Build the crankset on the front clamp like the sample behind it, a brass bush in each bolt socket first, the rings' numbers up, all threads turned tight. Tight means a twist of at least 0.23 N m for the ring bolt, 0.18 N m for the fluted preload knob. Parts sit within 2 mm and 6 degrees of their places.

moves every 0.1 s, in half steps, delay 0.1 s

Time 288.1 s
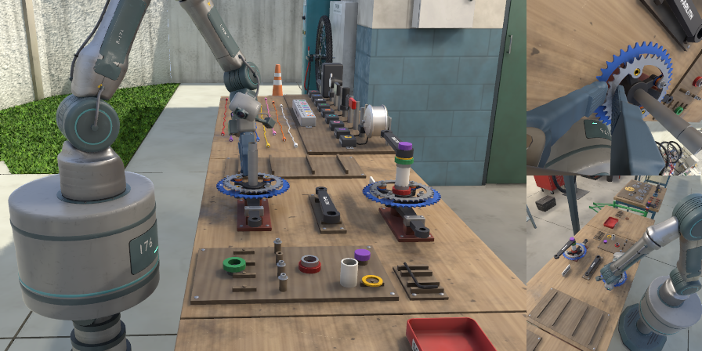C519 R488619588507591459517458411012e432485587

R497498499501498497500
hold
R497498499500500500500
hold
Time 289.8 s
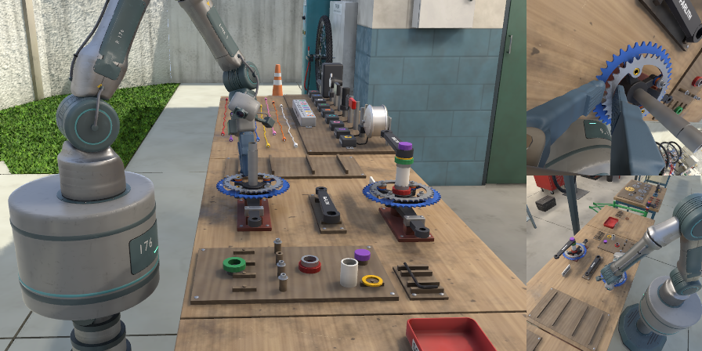C519 R488618588507591459517458411017e432484587

R497490499
R497474499
R501460497502500499500
R515468494504510500500
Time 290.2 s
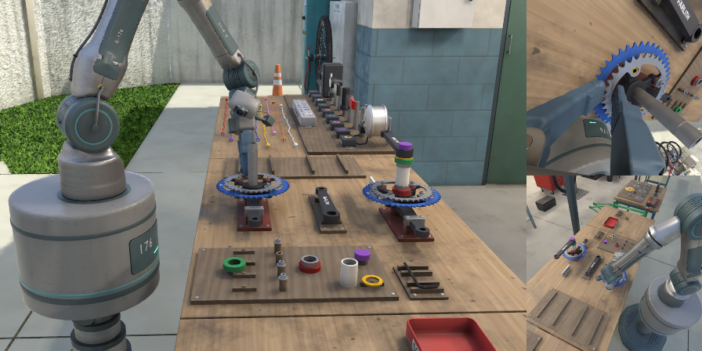C519 R488617588507591459517458411017e430484586

R535484490509522501507
R565494479518540501500
R582494468526556500500
R574492448531568496500
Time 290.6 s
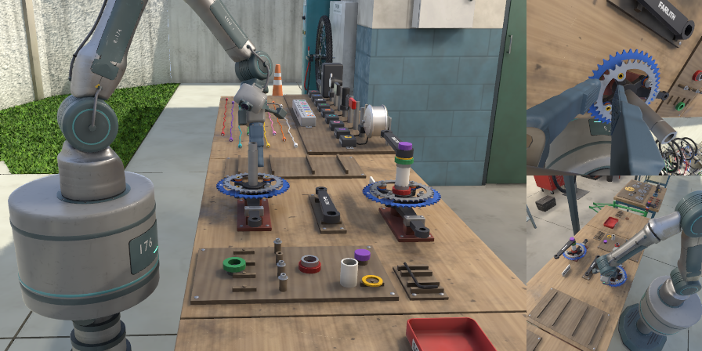C519 R493612587503593463507463408023e433484583

R548492432531572491500
R511490417529570486500
R485490413524564486500
R470496424518550486500
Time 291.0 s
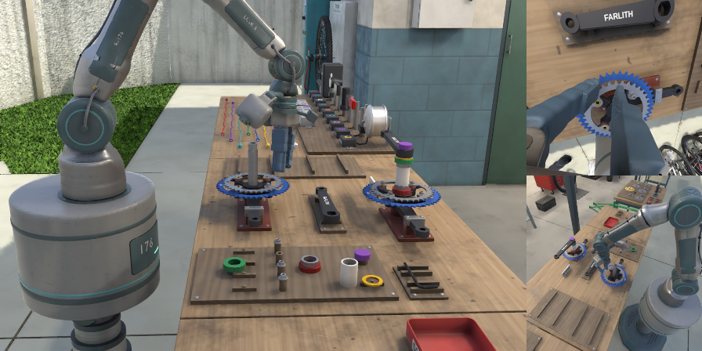C519 R507611573494599488454487412024e438485572

R471504441511536491500
R481512465504520494500
R492518486501508497500
hold
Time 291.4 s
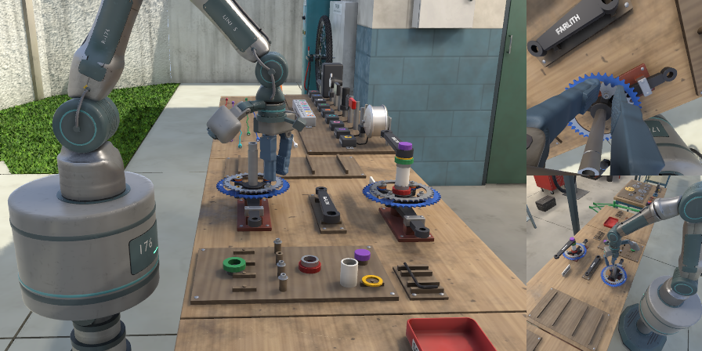C519 R502612560500600500430500429024e432482564

hold
R496498500
hold
hold
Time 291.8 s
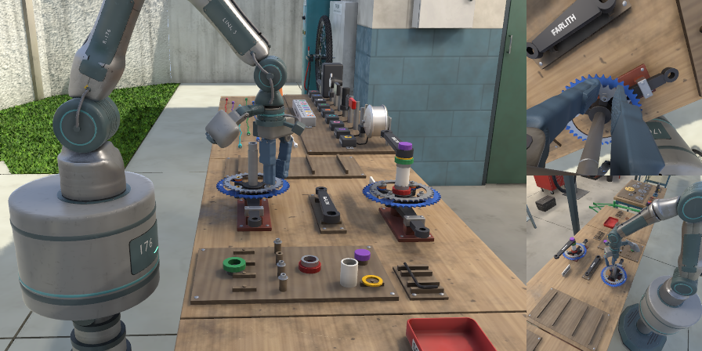C519 R501614560500600500429500429024e433482564

hold
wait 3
R498504501
R498512501
R498516501
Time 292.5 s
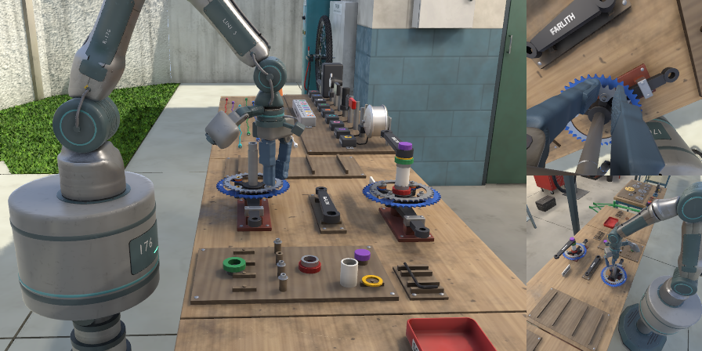C519 R501615560500600499429500429024e433483564

R500512500
R505506507
R505500517
R482498534
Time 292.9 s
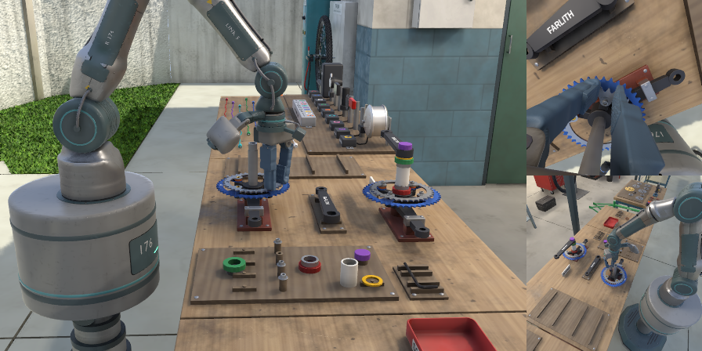C519 R502618561500600499430500429024e436484564

R459498547
R460498538502502499500
R481496506
R516498472
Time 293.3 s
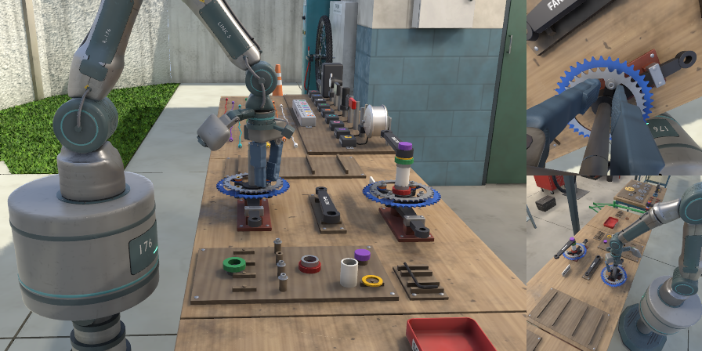C519 R496618566500600499429500429024e432482567

R539498453
R538498471
R517498504
R482498536
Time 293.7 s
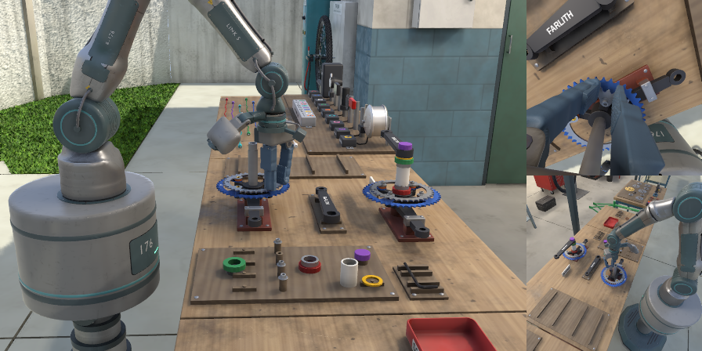C519 R502618561500600500429500429024e436484564

R455498549
R455498543
R480496508
R514498472
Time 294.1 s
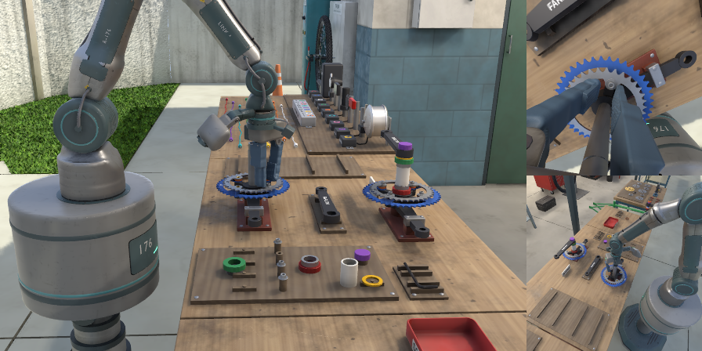C519 R496618567500600499429500429024e432482566

R539498453
R538498471
R517498504
R482498536
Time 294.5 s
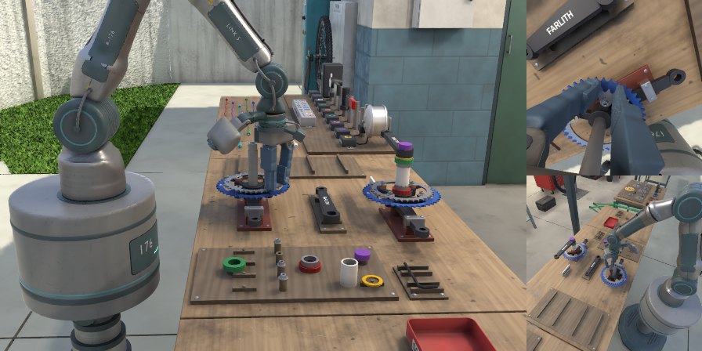C519 R503618561500600500429500429024e436484564

R455498549
R454500534
R477498501
R514498466
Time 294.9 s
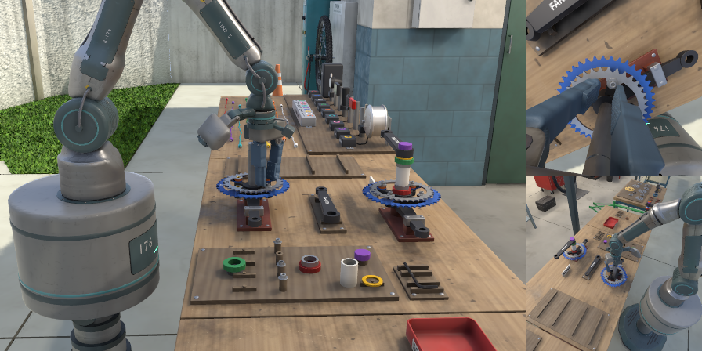C519 R496618567500600499429500429024e432482567

R539498453
R539498473
R518498506
R482496536
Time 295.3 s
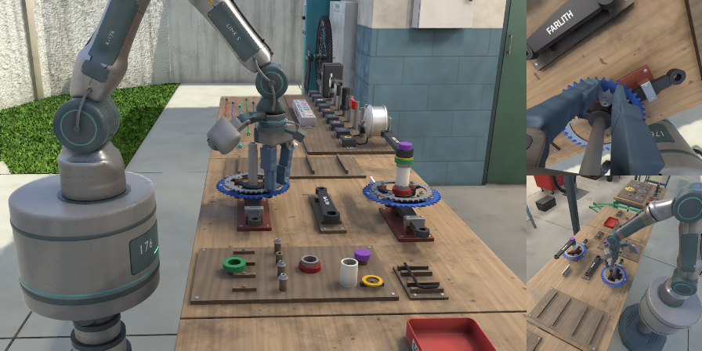C519 R503618561500600500429500430024e436484564

R455498549
R457500531
R477498501
R512498467
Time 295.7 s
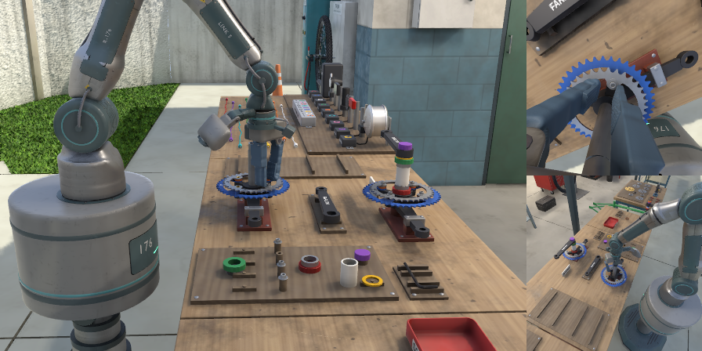C519 R496618567500600499429500429024e432482567

R539498453
R539498473
R518498506
R482496536
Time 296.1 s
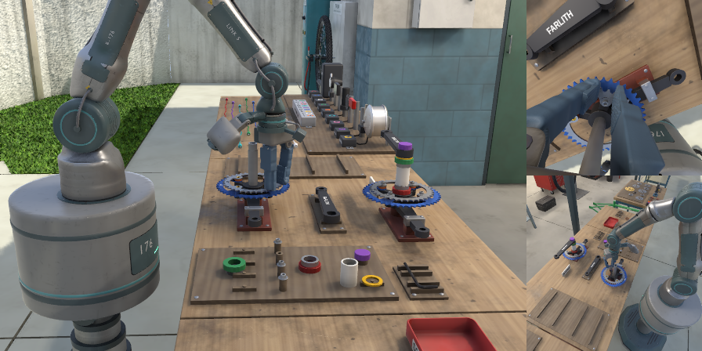C519 R502618560500600500429500430024e436484564

R455498549
R456500534
R472498505
R489498489
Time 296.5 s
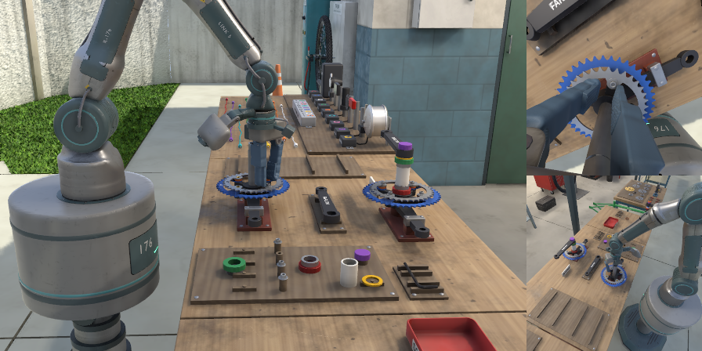C519 R496618567500600499429500429024e432482567

hold
hold
hold
R498488501
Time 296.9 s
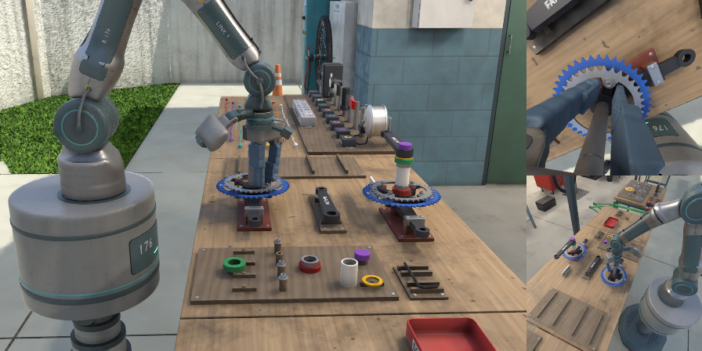C519 R495618566500600500429500430024e431482566

R498478501
R497468499
R498468494500498500503
R503482475495498504500
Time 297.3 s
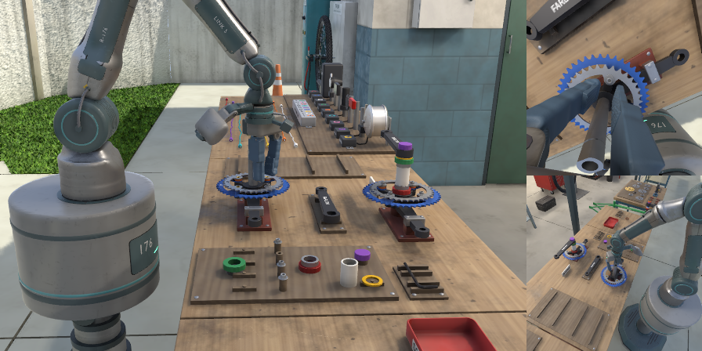C519 R495613566500600500429500429024e428481566

R505502450489498511500
R511520413482496518500
R515526385475492523500
R517528369471492525500
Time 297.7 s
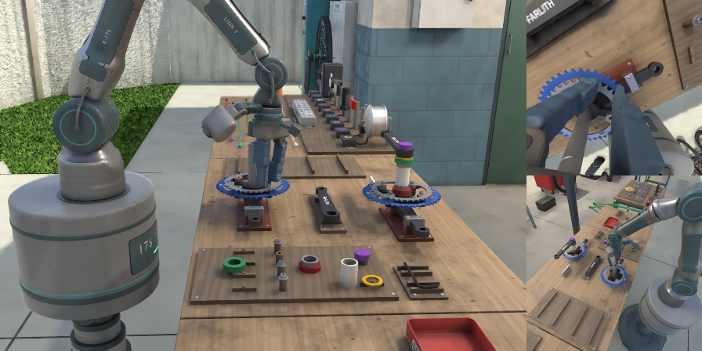C519 R496614556493599493431490428027e433483564

R516526368470492526500
R516524368469492524500
R517524374468492522500
R515522390473494518500
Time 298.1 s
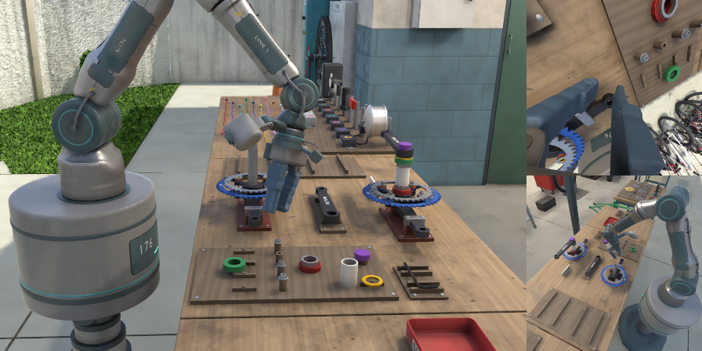C519 R501620525473592471441460429027e450492557

R511516411476494516500
R506510437482496510500
R505506461487496505500
R501500482
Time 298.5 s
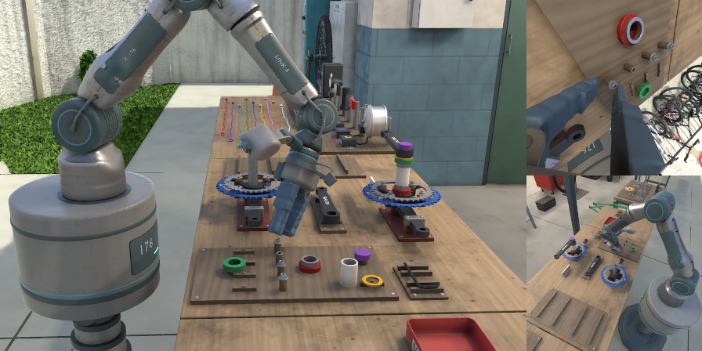C519 R503624508465584458449445434027e460501551

R500498494
hold
hold
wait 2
R499498503
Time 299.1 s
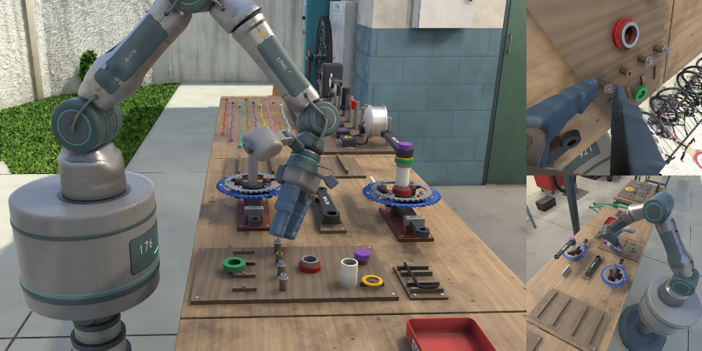C519 R503624507465582456450443435027e461502551

hold
hold
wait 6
R496502500500500500494
R494508496
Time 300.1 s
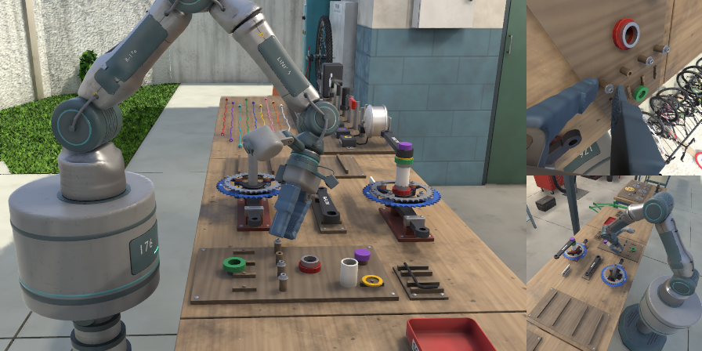C519 R503624507465582456450443435027e461502551

R491512495
R492514492
R494510496
R497506497
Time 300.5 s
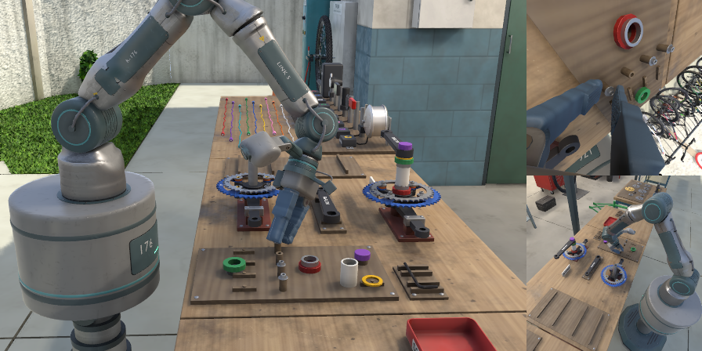C519 R502628506465582456450443435021e462503550

R498502501
hold
hold
R498498501500500500488
hold
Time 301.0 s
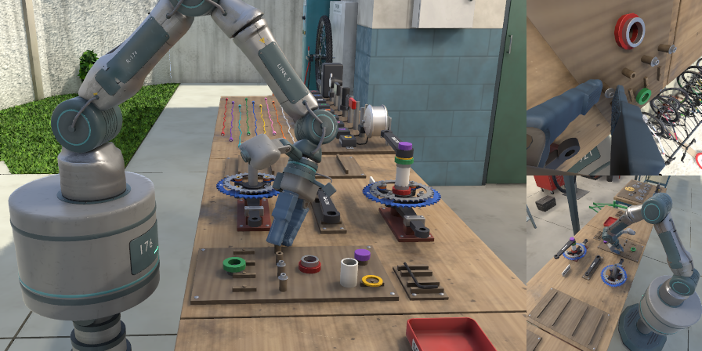C519 R502628506465582456450443435021e463503550

hold
hold
hold
hold
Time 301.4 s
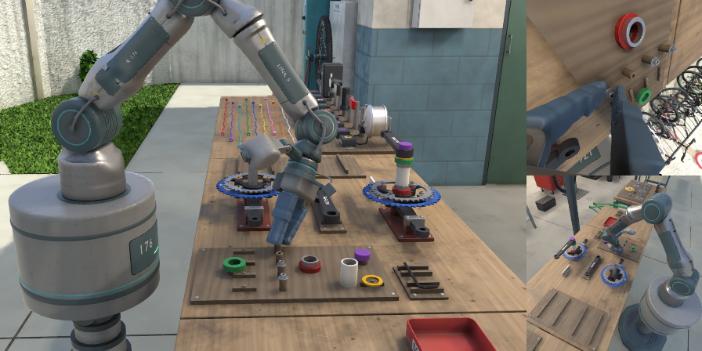C519 R502628506465582456450443435014e463503550

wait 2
R498492501
R498486501
R498474501
R498466501
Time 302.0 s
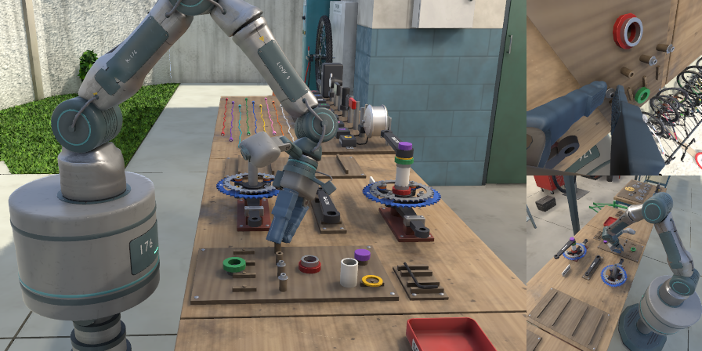C519 R502627506465582456450443435014e462503550

R498460501
R497462503
R491466519
R484468544
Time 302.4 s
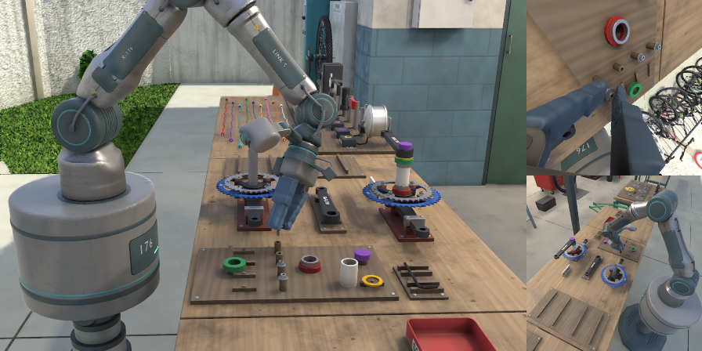C519 R502619506465583456450444435014e458499551

R472458574499502503500
R464446600
R459440610499500503500
R458438613
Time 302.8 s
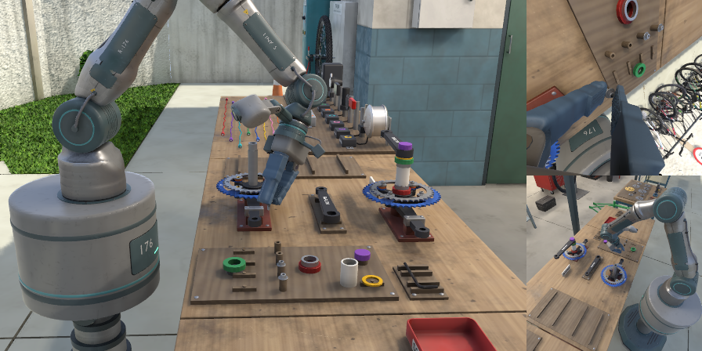C519 R497612520464582455450443435014e451493559

R458438613499502503500
R460438612
R458440613
R458440613502500504500
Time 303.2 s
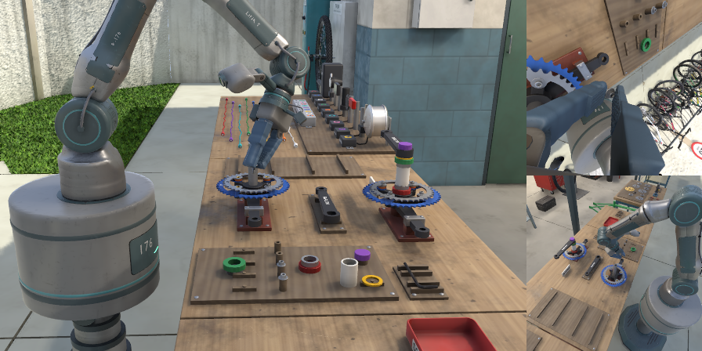C519 R488597546464581453450441437014e439485569

R458440613500500504500
R458444613
R458470613499502503500
R460506608
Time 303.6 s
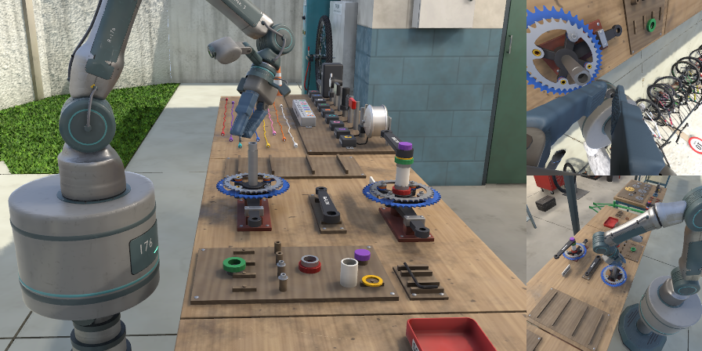C519 R481587567463580452451440437014e429482576

R470560580
R482598544
R492604516
R497586503
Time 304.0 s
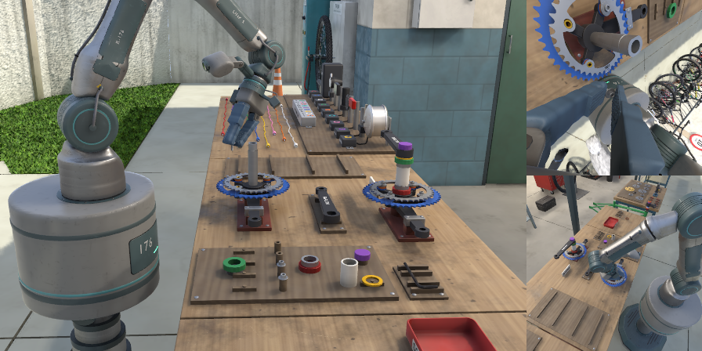C519 R476600585462579451452438438014e434485585

R497560499
R497538499
R497516499
R497504499
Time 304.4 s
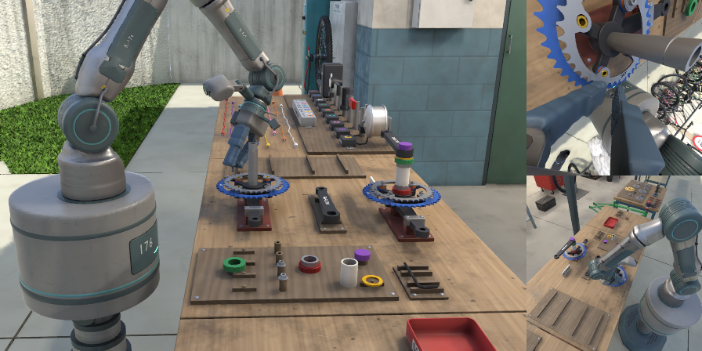C519 R475612585462579452452439437014e442489589

R497498499
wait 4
R497498497
hold
hold
hold
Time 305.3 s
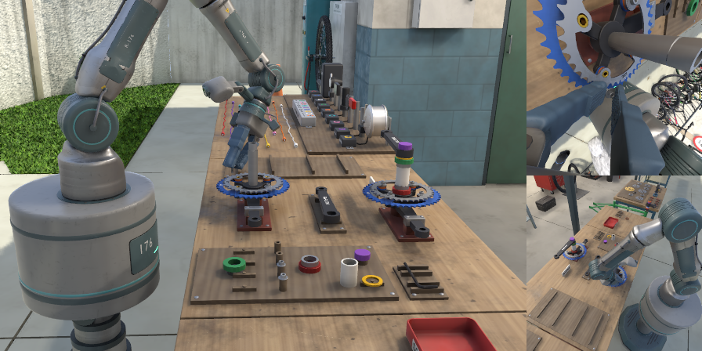C519 R475612585462579452451439437014e442490589

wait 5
R498496496
R502498495
R504498494
R506498493
R507498491
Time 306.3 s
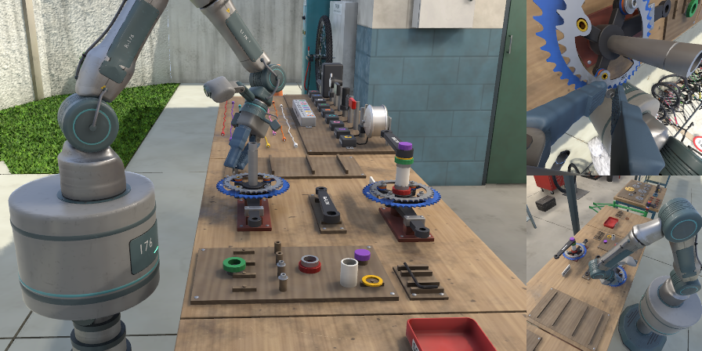C519 R476612584462579452452439437014e442490588

R507500491
R507500491
R505498491
R506498493
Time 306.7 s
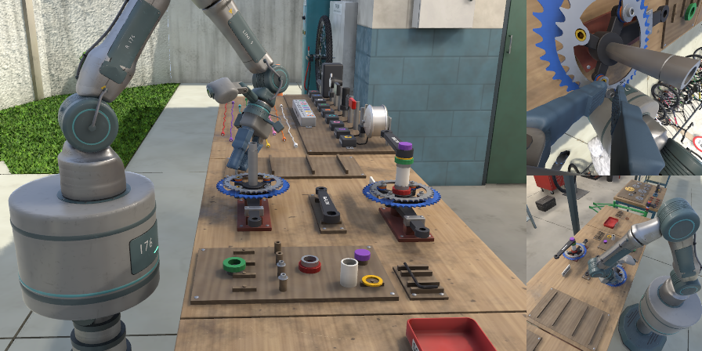C519 R478612582462579452451439437014e443490588

R504502494
R502502495
R499502498
R497502499
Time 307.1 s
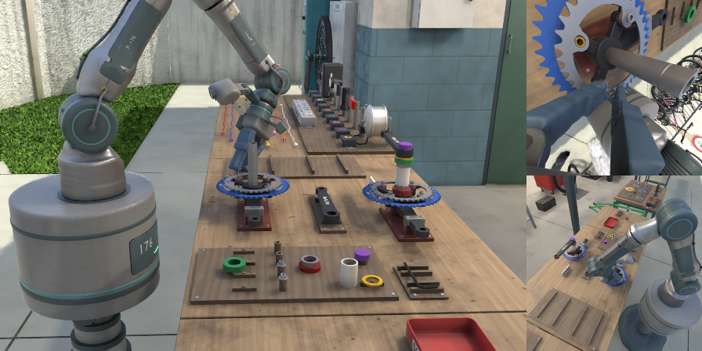C519 R479613581462579452452439437014e444491588

R497502499
R499502498
R499502498
R497502499
